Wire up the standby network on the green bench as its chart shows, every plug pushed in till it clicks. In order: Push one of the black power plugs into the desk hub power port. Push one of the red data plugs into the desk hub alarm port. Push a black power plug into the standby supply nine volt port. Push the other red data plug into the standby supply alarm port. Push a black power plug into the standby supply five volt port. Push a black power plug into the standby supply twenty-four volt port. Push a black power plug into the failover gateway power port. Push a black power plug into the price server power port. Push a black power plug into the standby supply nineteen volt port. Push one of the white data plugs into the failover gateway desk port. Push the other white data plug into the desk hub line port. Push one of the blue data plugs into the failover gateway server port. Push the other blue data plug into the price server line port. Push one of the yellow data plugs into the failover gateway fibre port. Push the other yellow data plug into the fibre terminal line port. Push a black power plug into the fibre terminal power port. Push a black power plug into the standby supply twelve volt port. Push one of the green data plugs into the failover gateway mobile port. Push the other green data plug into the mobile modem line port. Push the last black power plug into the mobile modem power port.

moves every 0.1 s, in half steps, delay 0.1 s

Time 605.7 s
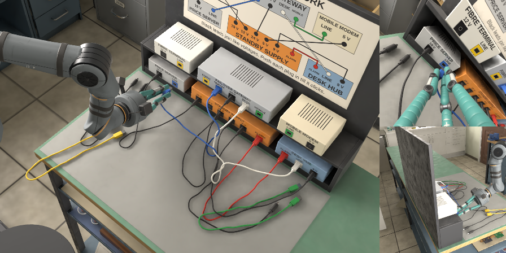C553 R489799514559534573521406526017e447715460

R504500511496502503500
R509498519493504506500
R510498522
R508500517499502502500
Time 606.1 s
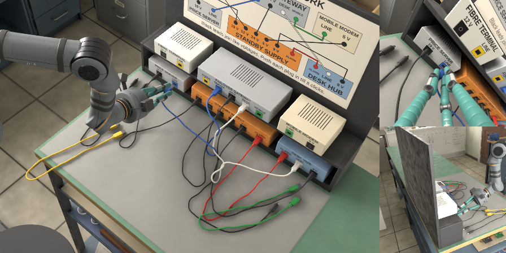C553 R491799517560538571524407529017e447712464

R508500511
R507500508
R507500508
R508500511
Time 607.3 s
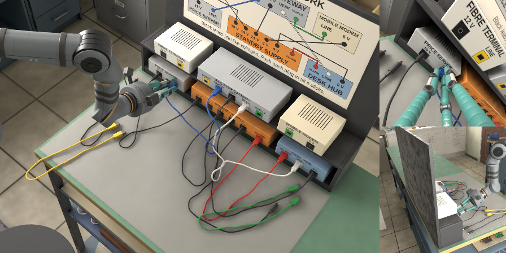C553 R494799521560538571525408528016e448712469

hold
hold
hold
R507500510
R503500504
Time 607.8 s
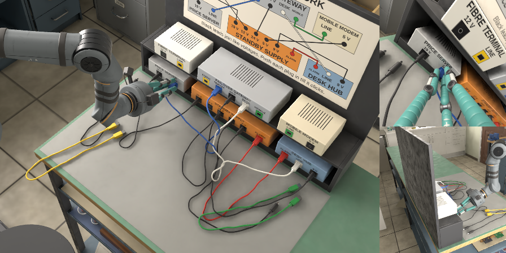C553 R494799521560538570525408529016e448712469

R498500499
R496500498
R495500496
hold
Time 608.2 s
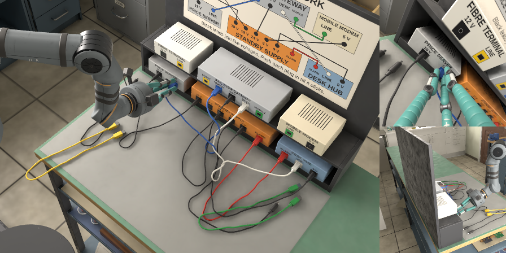C553 R494799521560537571524407528016e447712468

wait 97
R498498499500500500500
hold
hold
hold
R500500500
hold
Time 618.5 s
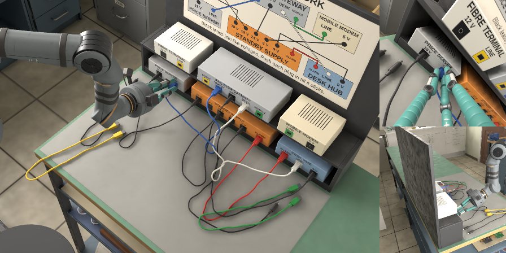C553 R494799521560537571524407528016e447712468

hold
hold
R500500500500500500512
hold
hold
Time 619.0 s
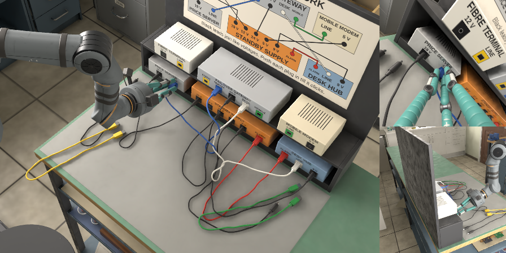C553 R494799521560537571524407528019e447712468

hold
R500498500
R490492489
R476486471
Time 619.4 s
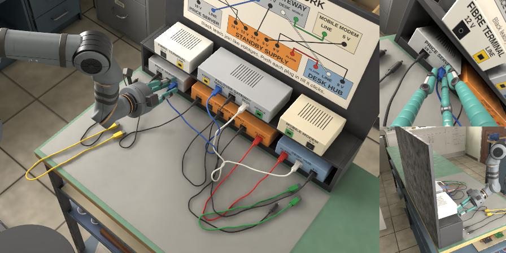C553 R494799521560537571524407528028e447712467

R464484454
R457484445500500500500
R460488448
R468494461
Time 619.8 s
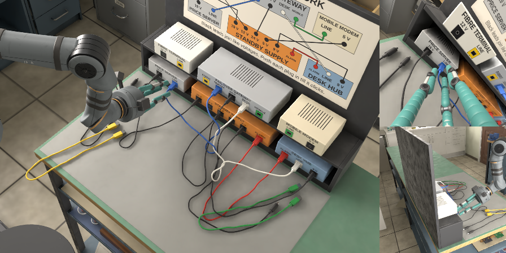C553 R487796512560537570524407529029e446709460

R481500478
hold
hold
R500500500
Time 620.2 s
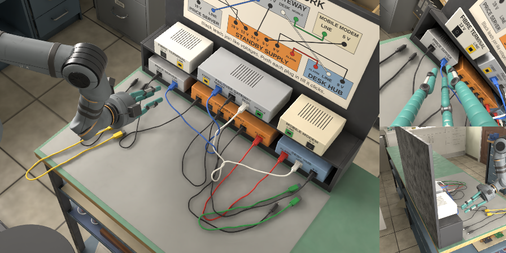C553 R482795507560537571524407528029e445709453

hold
B500505500
B500515500
B500529500
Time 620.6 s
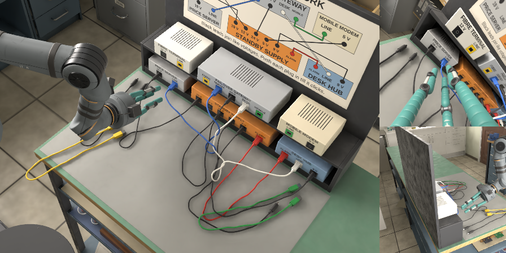C553 R482795507560537571524407528029e445709453

B500541500
B501552500
B501559500
B500562500
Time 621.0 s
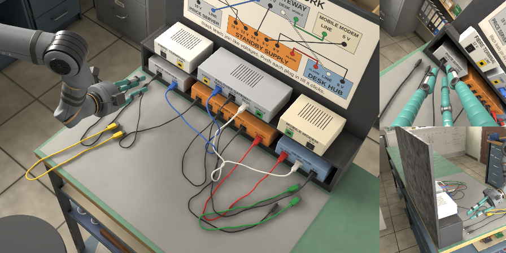C553 R467795520560537571524407528029e432709464

B500562500
B500558500
B500552500
B500543500
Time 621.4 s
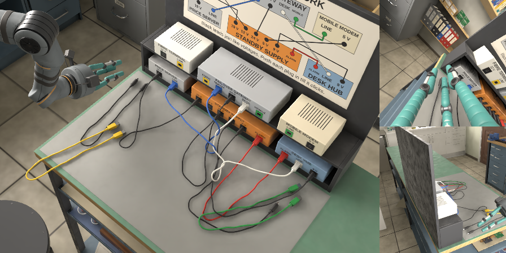C553 R446795536560537571524407528029e412709480

B500532500
B500518500
hold
hold
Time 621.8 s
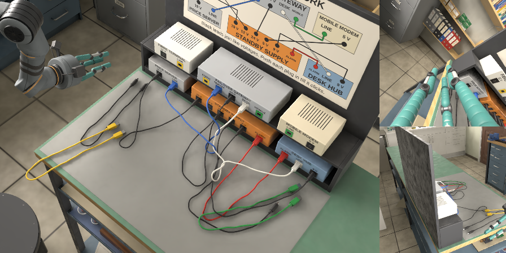C553 R437795544560537571524407528029e400709490

hold
hold
hold
hold
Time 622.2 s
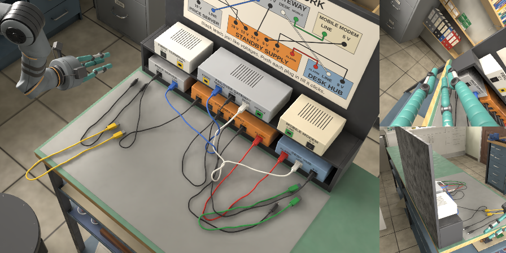C553 R438795543560537571524407528029e401709489

hold
R502500472500502500500
R502500444500506500500
R502500415501510498500
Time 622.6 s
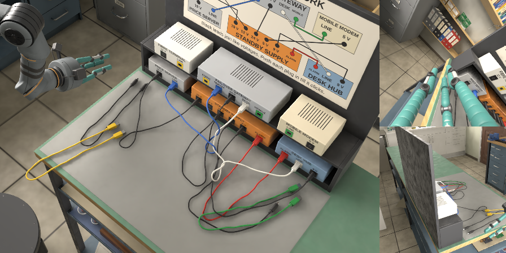C553 R438795540561537570524407528029e400709487

R502500402503510499500
R502500395502510501500
R502502395500510500500
R502502395501512498500
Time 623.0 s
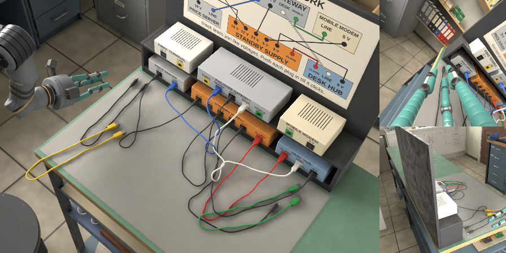C553 R438795519567536565526407525029e398709468

R502502395501512498500
R505500394500510500500
R505500394500510500500
R503500393500512500500
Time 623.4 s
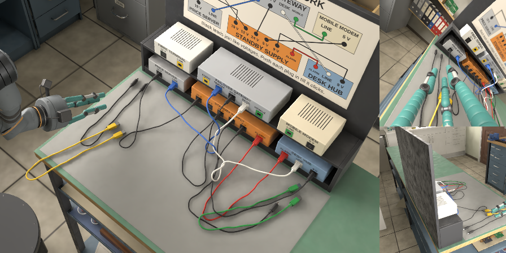C553 R439795496572535559527406523029e392710448

R502502395501512498500
R503508400501512498500
R502518410502510501500
R504530440
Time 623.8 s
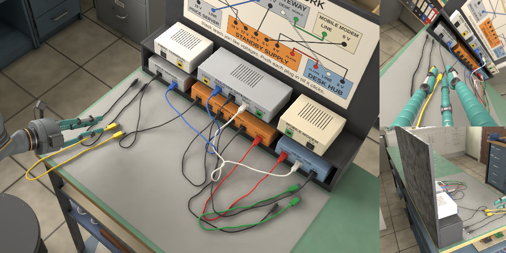C553 R439797474578534553528406519029e384711433

R502536472500502500500
R501526494
R500510500
R500502500
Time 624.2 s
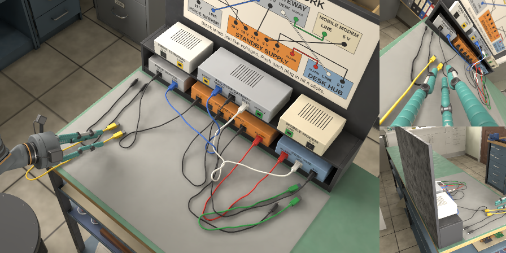C553 R439802468578534552528406518029e382718428

hold
hold
hold
R508500506500500500493
R515500511
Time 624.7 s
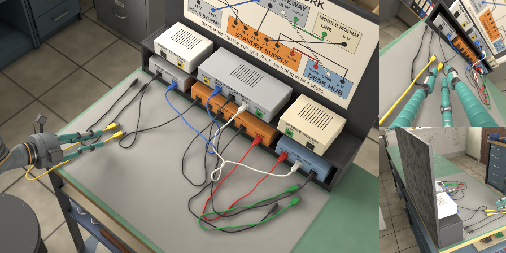C553 R440802468578534552529406519029e382718429

R517502515
R518502513
R517500510
R516500512
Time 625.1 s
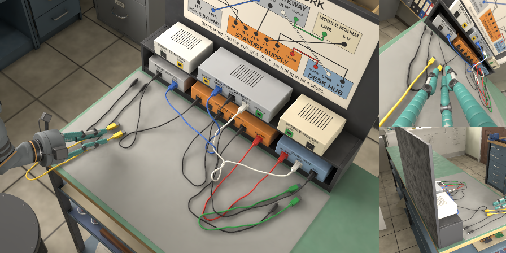C553 R443803471578534552528406518022e386718432

R516500512
R516502512
R517502510
R516500512
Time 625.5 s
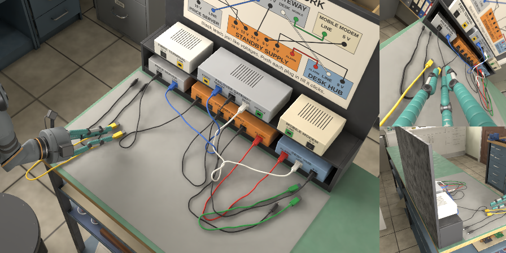C553 R447803473578534552529406519022e388718435

R516502512
R516506512
R513512510
R510516507
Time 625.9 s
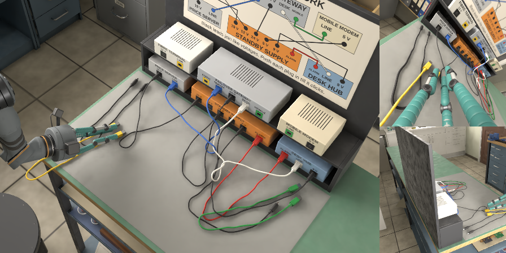C553 R450804476578534552528406519022e391720439

R508518502
R505518503
R502512501
R500506500
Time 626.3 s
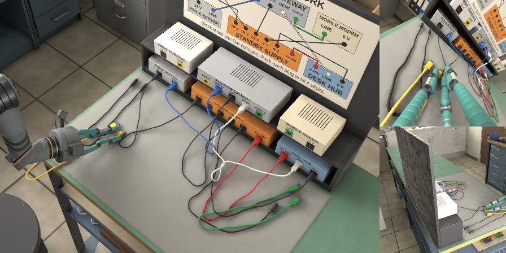C553 R452807477578534552528406518022e392723440

R500502500
hold
hold
R500502500499500502479
hold
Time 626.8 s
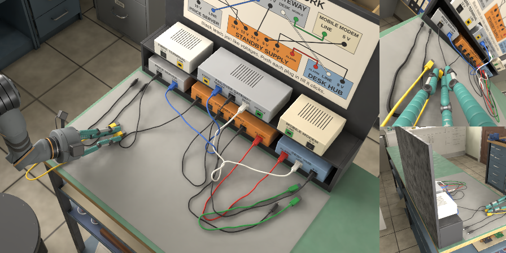C553 R452808477578534552528406518021e392723440

hold
hold
hold
hold
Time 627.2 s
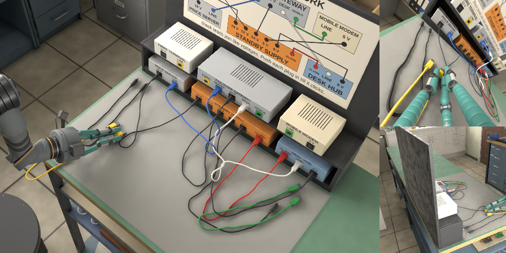C553 R452808477578534552529406519017e392723440

hold
hold
hold
hold
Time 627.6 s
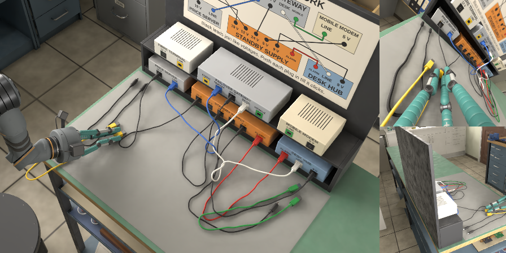C553 R452808477578534552529406519017e392723440

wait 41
R500498500
R500492500
R500474500
R500458500
R500454500
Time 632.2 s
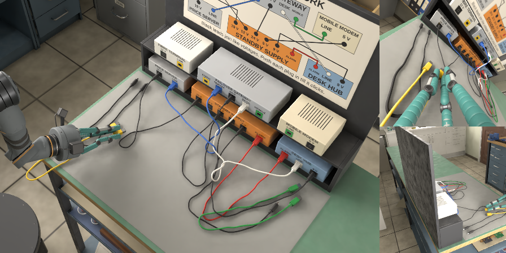C553 R452804477578535552529406519017e392720440

R499460502
R500478500
R500492500
hold
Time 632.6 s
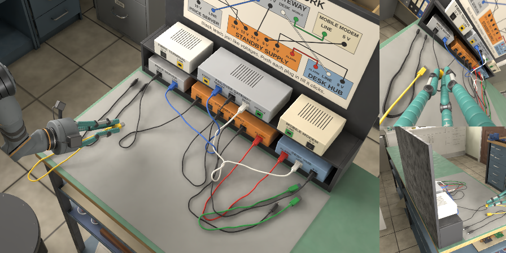C553 R452798477578535552529406519017e392712440

hold
hold
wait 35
R520490505500498500500
R542478509500494500500
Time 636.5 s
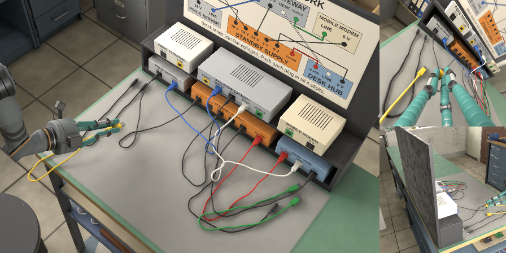C553 R452797477578535552529406519017e393712441

R562470513500490500500
R576464518498488499500
R581460520498488499500
R584460519500490500500
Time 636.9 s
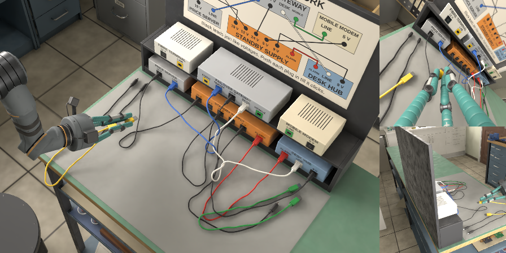C553 R464792480574535557527406521017e400708445

R584460519500490500500
R585460517500490500500
R583462516500488500500
R583460516501488498500
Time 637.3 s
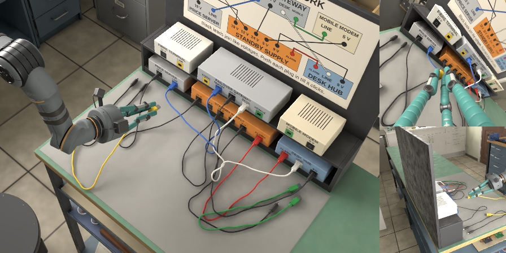C553 R482783484569535564526406523017e409704450

R583460516499490497500
R584462519498490499500
R581470525500492500500
R573480527501492498500
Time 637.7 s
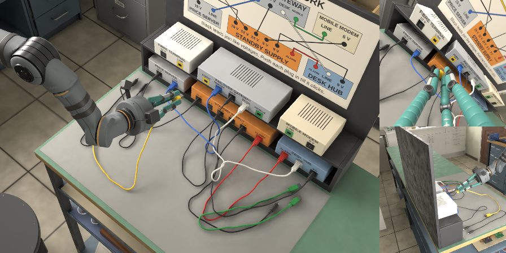C553 R500774488562535570523406526017e418705452

R555492530
R535502525
R517504517
R506504507
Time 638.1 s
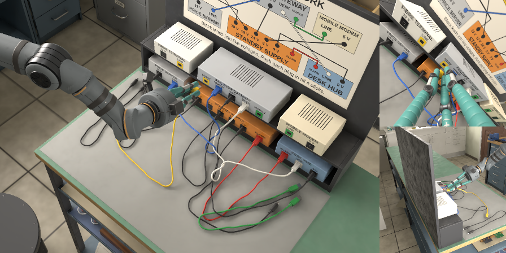C553 R513772495559534573521406527017e424711455

R502502501
hold
hold
hold
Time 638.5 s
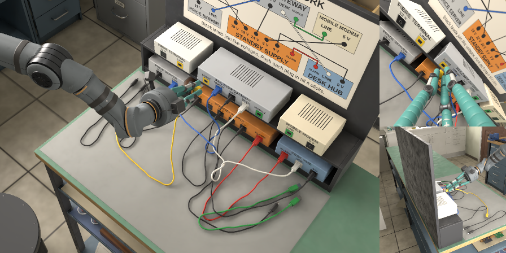C553 R514772495560534573521406526017e424712455

hold
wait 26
R506500511499500502500
R510498520496500503500
R512500521
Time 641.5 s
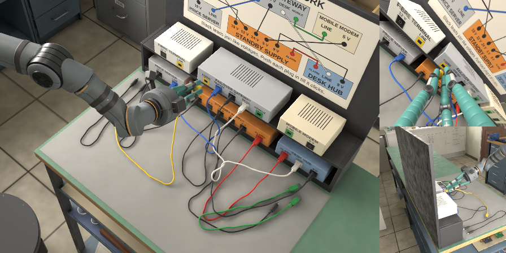C553 R514772496559535573522406527017e424712455

R511498514
R509500509
R508500506
R507500508
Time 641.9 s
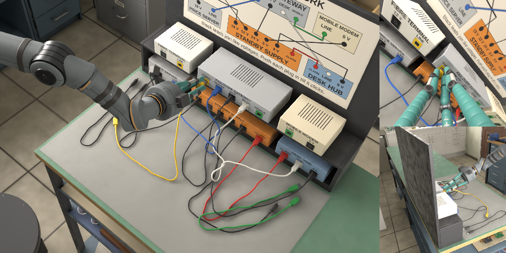C553 R517772500559536572523407528017e425713458

R508500511
R511500514
R512500517
R512500517
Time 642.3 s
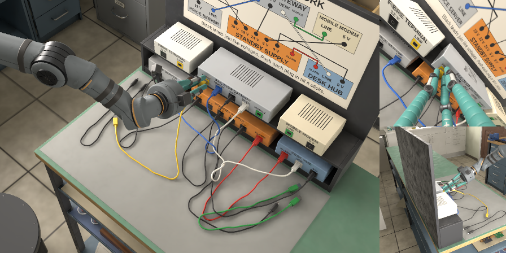C553 R517772501559537572523407528017e426713459

R516500518
R517500521
R518500524
hold
